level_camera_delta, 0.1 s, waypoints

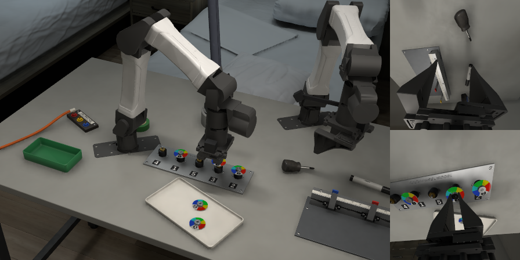R 89 808 1025, -1 100 1, 93 2 -37, 15. L 355 722 986, -1 100 -1, 66 2 75, 75. Camera 861, 2 57 82, 100 -3 0

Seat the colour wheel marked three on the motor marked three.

R500510500500500500490 L500500500500500500500
